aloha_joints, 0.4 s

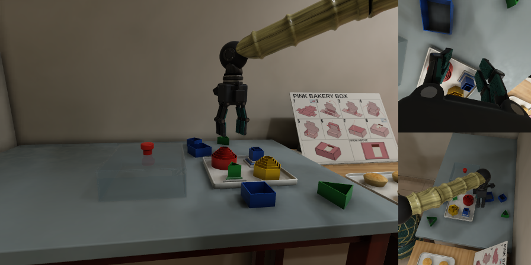R joints 130 38 42 93 -59 -71 41, 801 -276 96, -1 -1 -100, -9 -100 1, 61. Torso joints 523. Camera 234 107 233, 88 -42 -21, -42 -91 1
[2.261, 0.661, 0.736, 1.620, -1.027, -1.243, 0.722, 0.54, 0.523]

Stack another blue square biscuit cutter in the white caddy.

[2.097, 0.516, 0.831, 1.311, -0.999, -1.300, 0.384, 0.55, 0.522]
